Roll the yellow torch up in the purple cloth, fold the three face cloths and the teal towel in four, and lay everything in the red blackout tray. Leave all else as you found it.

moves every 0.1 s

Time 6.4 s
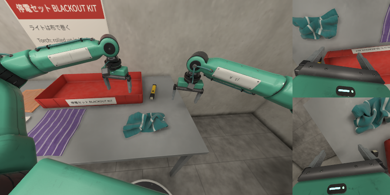C542 R551595347500600501402500522110e626551291 L463582352500600499403500523110e376540320 E513542

R500499499 L500499499
E510499
E536498
E569497
E599495
E615495
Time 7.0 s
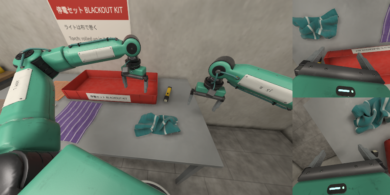C542 R577595332500600500410500543110e637552262 L492582356500600499410500544110e400540345 E526541

E610495
E585496
E551497
hold
hold
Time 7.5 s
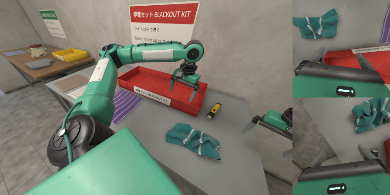C541 R613596291500600500435500576110e639552202 L545583348500600499435500576110e457541374 E550540

hold
hold
hold
hold
L510501500500500500460
L522503502
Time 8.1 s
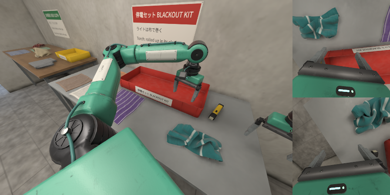C540 R613596290500600500436500577110e639552201 L549583348500600499436500577087e460541375 E550540

L535506504
L543507505
L546508506501499500500
L546507506e542500494
L546507506e541500492
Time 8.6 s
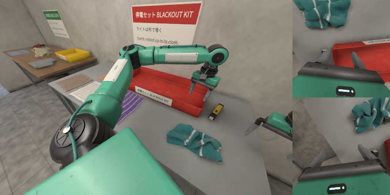C541 R613596290500600500436500577110e639552201 L571587351499600499435500576070e479541373 E550540

L546507507e543501490
L546508507e543503488
L547508506501499499500e543505486
L547508506e545505483
L546508507
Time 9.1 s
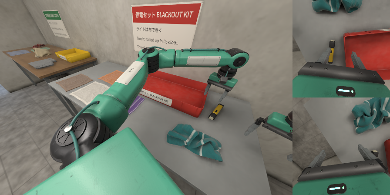C540 R613596290500600500436500577110e639552201 L596592355499600500435500576070e501542366 E550540

L545510507
L543514508
L538522508
L532529509501499499500
L523534509
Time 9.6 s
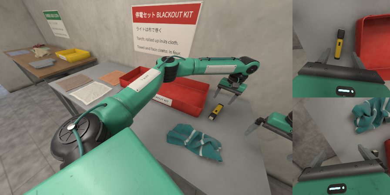C540 R613596290500600500436500577110e639552201 L616604359499600500434500575070e521549356 E550540

L516533508e520518486
L510527506
L506519504
L502510502
hold
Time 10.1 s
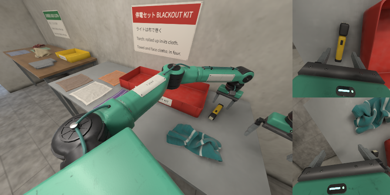C540 R613596290500600500436500577110e639552201 L620615362500600500434500575070e527555351 E550540

hold
R499499499
hold
hold
hold
L498498499
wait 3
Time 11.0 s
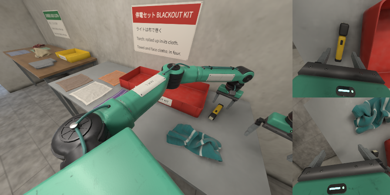C540 R613596290500600500436500577110e639552201 L620615362500600501434500575070e527555352 E550540

L499509499
L498519498
L498525498
L498524498
L498524498
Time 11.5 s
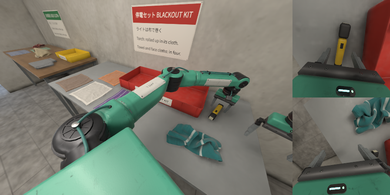C540 R613596290500600500436500577110e639552201 L620624361500600501434500575070e527560352 E550540

L498522498e505510496
L499514499e503505496
Le504503496
hold
hold
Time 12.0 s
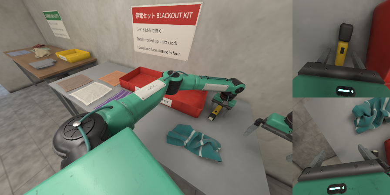C541 R613597290500600500436500577110e639552200 L620631361500600501434500575070e527564351 E550540

L498500499500500500495
hold
L499498500500500500495
hold
L499499499500500500495
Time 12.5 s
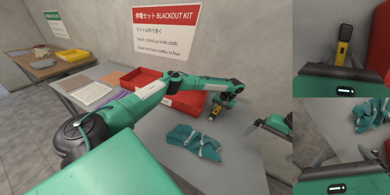C540 R613597290500600500436500577110e639553201 L620632361500600500434500575060e527564351 E550540

hold
L499499499500500500495
hold
L499499500500500500495
hold
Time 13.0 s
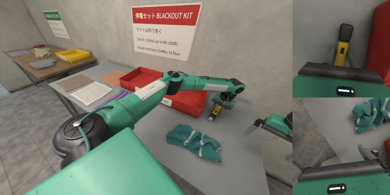C540 R613597290500600500436500577110e639553201 L620632361500600500434500575045e528564351 E550540

L498499499500500499495
hold
L499498500500500500495
L499499500
L499499499500500500495
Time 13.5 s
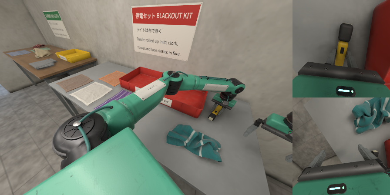C540 R613597290500600500436500577110e639553201 L620632361500600500434500575035e528564351 E550540

hold
L499499500500500500495
hold
L499499499500500500495
hold
L498499499500500500504
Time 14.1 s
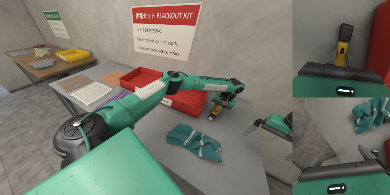C540 R613597290500600500436500577110e639553200 L620632361500600500434500575030e527564351 E550540

hold
hold
L499498500
R499495500e500497501 L499495500e504498496
R499488500e500490501 L499488499e504491497
R499480499e500484502 L499479499e503484497
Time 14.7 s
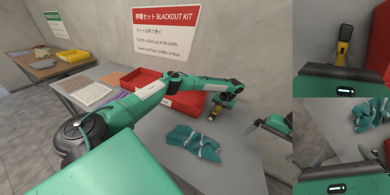C541 R613597290500600500436500577110e639552200 L620632361500600500434500575029e527564351 E550540

R498475499e500480502 L498473499e503479498
R499471499e500476502 L499470499e503476497
R499473499e500476502 L499473499e503478497
R499476500e500478502 L499475500e504479497
R499477500e500479502 L498476500e503479497
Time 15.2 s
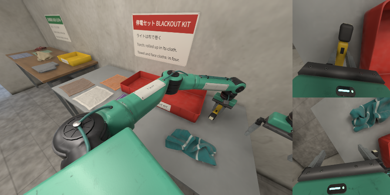C540 R613595290500600500436500577110e639551201 L620630361500600500434500575029e527562352 E550540

R499478499e500479501 L499476499e503479497
R499479499e500480501 L499478499e504481497
R499480499e500482502 L499480499e504484497
R499482500e500483502 L498482499e503484497
R499486500e500485501 L498486499e504485496
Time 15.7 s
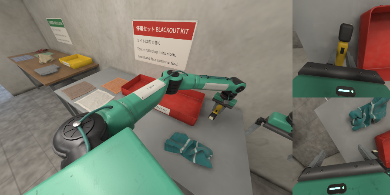C540 R613595290500600500436500577110e639551200 L620630361500600500434500575029e527562352 E550540

L498492500
hold
hold
hold
L499497499
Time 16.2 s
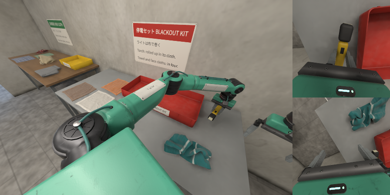C541 R613597290500600500436500577110e639553200 L620632361500600500434500575029e527564351 E550540

R498498498 L498498498500501500500
R497501495500504500500 L495498493500504500500
R496505491500509500500 L492499487500508500500
R495510486500514500500 L488498481500513500500
R494512483500516500500 L485498475500517500500
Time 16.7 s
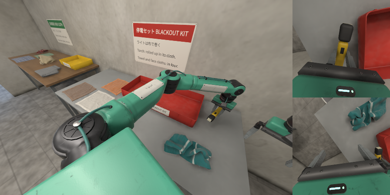C541 R612600286500600500445500584110e639554197 L617632356500600500443500582029e524564354 E550540

R493513481500518500500 L483498473500518500500
R493513481500518500500 L483499473500519500500
R492513481500518500500 L484499474500519500500e492498506
R493514482500518500500 L484499473500518500500e493497505
R493514481500518500500 L484499473500518500500e494498504
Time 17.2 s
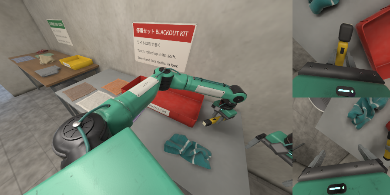C540 R609607277500600501475499597110e641558189 L609632342500600501474499596029e518562359 E550540

R493513481500518500500 L484499473499518501500e495500503
R493512482500518500500 L484499474499518501500e497500502
R493514481499518500500 L483500473500519500500e495501503
R493513481499518500500 L484499473500519500500e497499502
R492514481500518500500 L483499473500519500500
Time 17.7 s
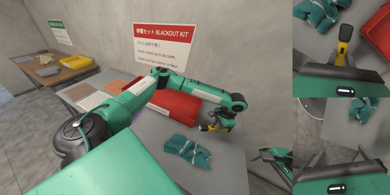C540 R606616267500600500508500600110e641562181 L601633328500600500508500600029e515562361 E550540

R493513482500518500500 L484499474500518500500
R493512482500519500500 L484498474500518500500
R493513481500519500500 L483499474500518500500
R493514481500518500500 L483499473500518500500
R493514482500518500500 L484499473500519501500
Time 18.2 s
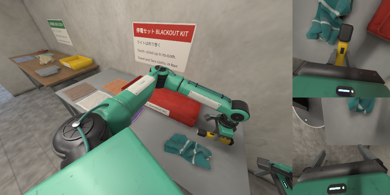C540 R603622258500600500541500591110e641565173 L593632315501600500540499592029e513562362 E550540

R492513482500518500500e498505486 L484500473500519501500e505499499
R493513481500518500500e497504487 L484500474500518500500e504497499
R493513482500518500500 L484499474500518500500
R493513483500517500500 L485499476500517500500
R494511485500514500500 L486499478500515500500
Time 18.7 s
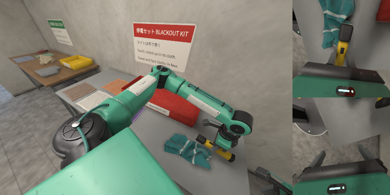C540 R599630249500600501568499573110e639569165 L585633302500600501568499573029e515561361 E550540

R495508488499511500500 L489499483499512500500
R496505492500508500500 L492499488499509500500
R498502496500505500500 L495499494
L497499498500501500500
hold
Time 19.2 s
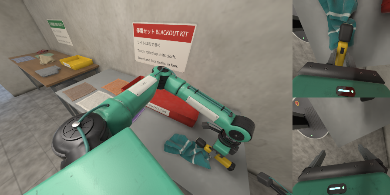C540 R598633245500600500577500564110e639571161 L582633296500600500577500564029e516562361 E550540

hold
hold
R498499500
R497498500
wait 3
B500502501
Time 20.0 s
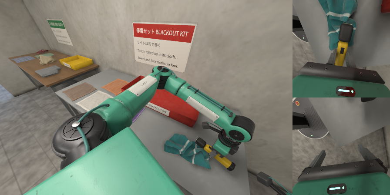C540 R598633245500600500577500564110e639571162 L582633296500600500577500564029e516562360 E550540

B498507502
B496515505
B493524508
B491532511
B489539513
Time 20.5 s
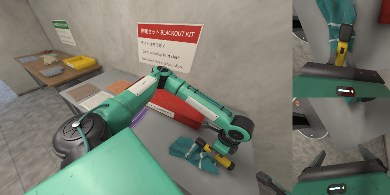C540 R597633245500600500577500564110e638571163 L581633297500600500577500564029e515562361 E550540

B488546515
B486552517
B484557519
B483561520
B482565522
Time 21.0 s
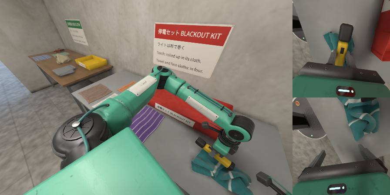C540 R598633245500600500577500564110e638571162 L581633296500600500577500564029e516562361 E550540

B480569523
B480570523
B480571523
B480570524
B480569523
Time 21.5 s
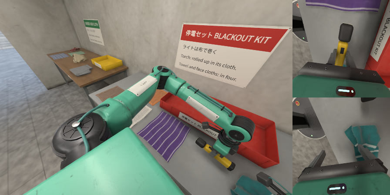C540 R598633245500600500577500564110e636570165 L582633296500600500577500564029e512562363 E550540

B481566522
B482564521
B484559520
B485555519
B487549517
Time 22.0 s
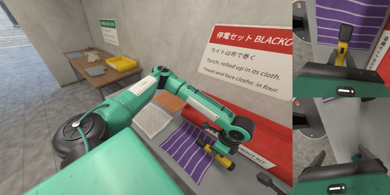C540 R598633245500600500577500564110e637571164 L582633296500600500577500564029e513562362 E550540

B488543514
B490535511
B492527509
B495519507
B497511504
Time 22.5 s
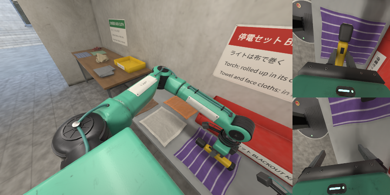C540 R598633245500600500577500564110e640571161 L582633296501600500577500564029e517562360 E550540

hold
hold
hold
hold
hold
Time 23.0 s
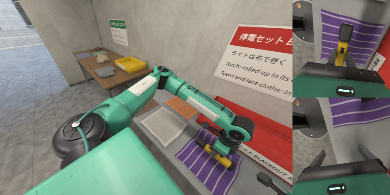C540 R598633245500600500577500564110e638571162 L582633296500600500577500564029e516562361 E550540

E499501
E487504
E460512
E425522
E393532
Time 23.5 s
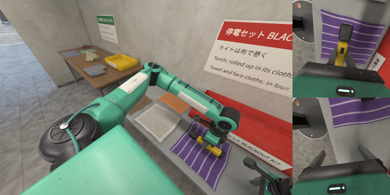C543 R595632258500600500568500573110e646570181 L572632307500600500568500573029e499561362 E543542

E373538
E367540
E378537
E404529
E440518
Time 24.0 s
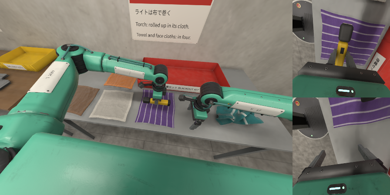C554 R557628312500600500511500599110e644565280 L510628337500600500511500599029e418556338 E506553

hold
hold
hold
hold
hold
hold
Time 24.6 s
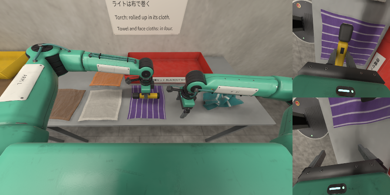C556 R548627318500600500501500600110e638565295 L498627338500600500500500600029e407556329 E500555

L500506499
L500515499
L500524498
L500528498
L501531498
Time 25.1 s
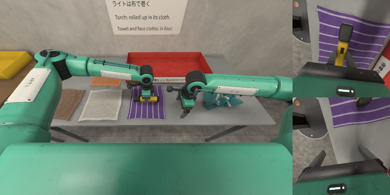C556 R548627318500600500501500600110e638565295 L499638338500600500500500600029e408561329 E500555

L501531498500499500500
L501530498e506515500
L500526498
L500519499
L500513499
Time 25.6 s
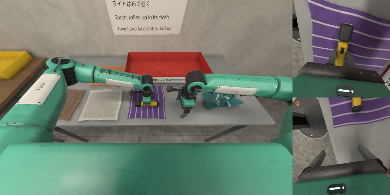C556 R548627318500600500501500600110e638565295 L500652338500600500500500600029e411569329 E500555

L500506499
hold
hold
L499500499500500500515
hold
hold
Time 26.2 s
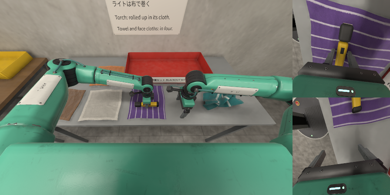C556 R548627318500600500501500600110e638565295 L500653338500600500500500600044e411571329 E500555

hold
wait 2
R495503500500500500460 L499492499
R489508501500500500460 L499483499
R483512502500499500460 L498475498
R479515502500499499461 L496471496
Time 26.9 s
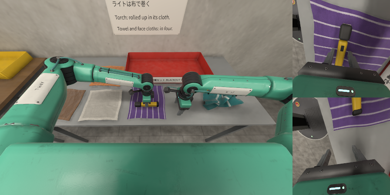C556 R544630319500600500500500600064e635567299 L499648337500600500500500600044e410568329 E500555

R477516501 L488477490
R477515501 L481488484
R476513502 L475497480e478495493
R476513501 L474501478
R475514501 L474503478
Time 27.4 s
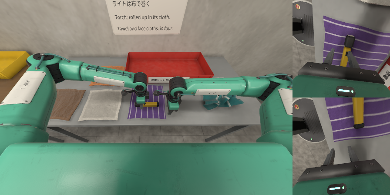C556 R534637320501600500500500600044e624573308 L492642331500600500500500600044e400563327 E500555

R476514501 L475504479
R478516501 L475506479
R481517501 L477509481
R487519500 L485516486
R494520500e493508502 L493520493
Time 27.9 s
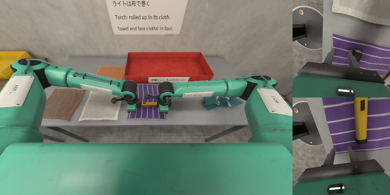C556 R522647321501600500500500600044e614580314 L479646320501600500500500600044e389566321 E500555

R499517500 L498519497
R500512499 L500515499
R500508498 L501510499
R500506499 L500507499
R500505499 L500505500
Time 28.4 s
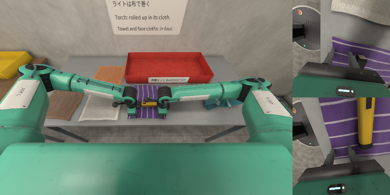C556 R522654321500600500500500600044e613583314 L478654320500600500500500600044e390571321 E500555

R500505499 L500504500
L500502499
hold
hold
hold
R500501499 L500501499
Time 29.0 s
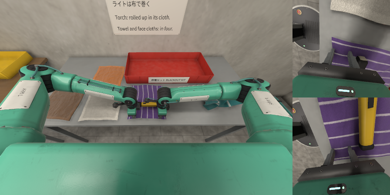C556 R522656321500600500500500600044e613584314 L478656320500600500500500600044e390572321 E500555

R500503499 L500502499
L500502499
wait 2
R500502499 L500502500
R500501499
L500503499501500500497
L500503499501500500496
